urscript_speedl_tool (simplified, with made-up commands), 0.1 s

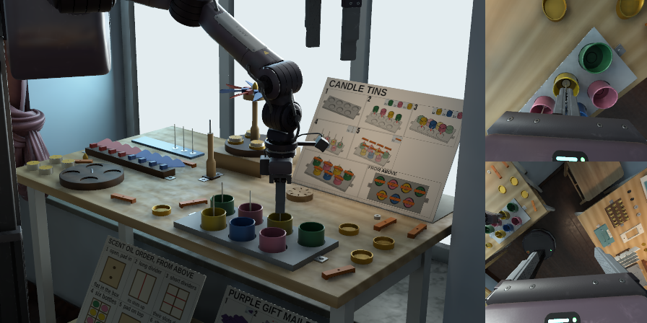R 127 171 1074, 0 100 0, 32 0 -95, 110. L 82 594 1506, 0 100 0, -7 0 -100, 2. Base. Camera 665, 0 31 95, 100 0 0

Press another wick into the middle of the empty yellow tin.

right: speedl(in_tool([0.000, 0.000, 0.000, 0.00, 0.00, 0.00]), a=5)
right: rq_move(0)
left: speedl(in_tool([0.000, 0.000, 0.000, 0.00, 0.00, 0.00]), a=5)
left: rq_move(209)
set_base([0.000, 0.000, 0.00])
